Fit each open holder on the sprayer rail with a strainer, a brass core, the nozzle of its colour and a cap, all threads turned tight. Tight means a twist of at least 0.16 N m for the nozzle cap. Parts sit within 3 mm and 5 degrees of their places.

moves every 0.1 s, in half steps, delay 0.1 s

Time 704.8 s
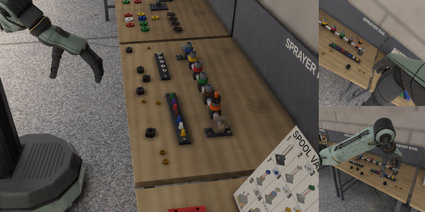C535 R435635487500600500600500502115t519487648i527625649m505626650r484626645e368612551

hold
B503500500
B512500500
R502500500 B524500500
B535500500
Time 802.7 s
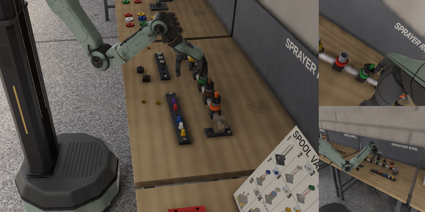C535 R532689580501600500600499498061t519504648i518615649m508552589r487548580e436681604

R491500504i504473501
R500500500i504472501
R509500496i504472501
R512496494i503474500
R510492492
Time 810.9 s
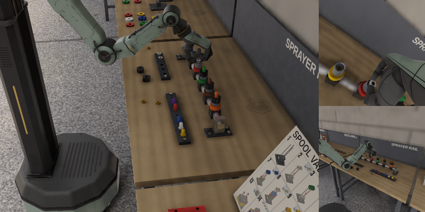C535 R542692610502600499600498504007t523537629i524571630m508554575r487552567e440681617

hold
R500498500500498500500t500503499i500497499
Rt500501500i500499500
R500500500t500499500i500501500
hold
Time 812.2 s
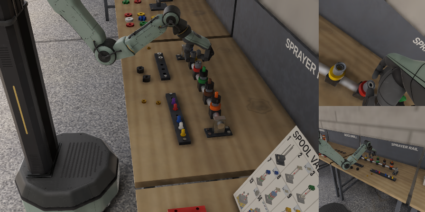C535 R542692610502600499600498505016t522531629i523580630m508553582r487551573e440681617

R490478491500506500500
R474478478502518502500m500500502
R459486464503530505500
R452494458503536505500
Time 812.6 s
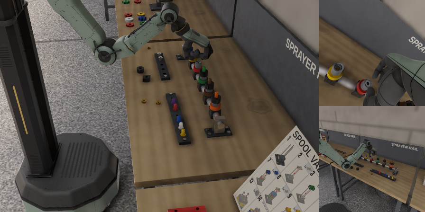C535 R540689608501600500600499499015t522532629i523580630m508553589r487549580e440682616

R452500458503536505500
R454504459505534507500
R454506457503534507500
R452510456503536507500
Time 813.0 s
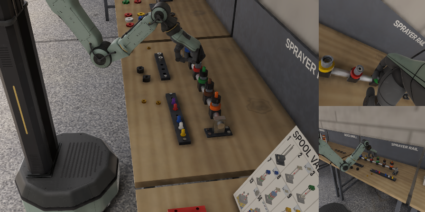C535 R529688599498600503596503472015t522533629i523580630m508552590r487549580e435684615

R452512458503536507500
R454514459503536507500
R454518459503534507500
R454520459503534507500
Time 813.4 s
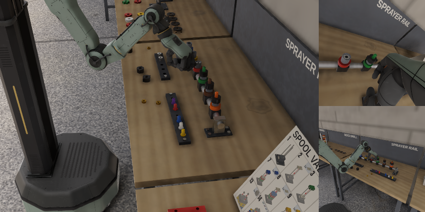C535 R519691589495600507585508447015t522533629i523580630m508552590r487549580e430687614

R452522458503534507500
R452526458503534505500
R454530459503536505500
R454540459503536507500
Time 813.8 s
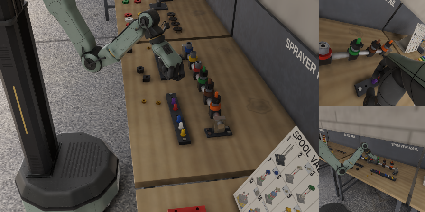C535 R510695581494599510570512430015t522533629i523580630m508552590r487549580e425689613

R455548461503532507500
R459560466503528505500
R467564472501524504500
R479554483499514504500
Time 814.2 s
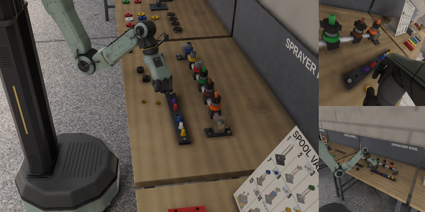C535 R499706572493599516547517414015t522533629i523580630m508552590r487549580e418692613

R493534494500506502500
R500516500
hold
R500500500
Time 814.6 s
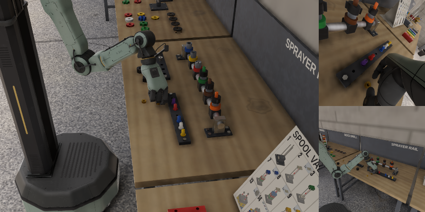C535 R496715569492598516540518410015t522533629i523580630m508552590r487549580e414693614

hold
R500502500
R500510500
R500520500t500502500i500499501
R500524500t500505500i500496501
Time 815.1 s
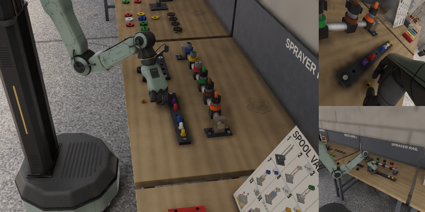C535 R496716569492598516541518410015t522533629i523580630m508552590r487549580e413694614

R500522500i500495500
R498518500i501494500
R500512500i501494500
Rt500501500
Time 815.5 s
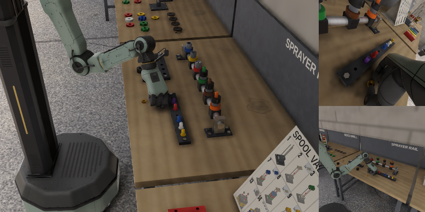C535 R496720569493598516541518410008t522537629i524575630m508552590r487549580e412694615

Rt500502500i500496501
Rt501498499i499500500
Rt500501499i500498499m500500498r500500498
Rm500499496r500500496
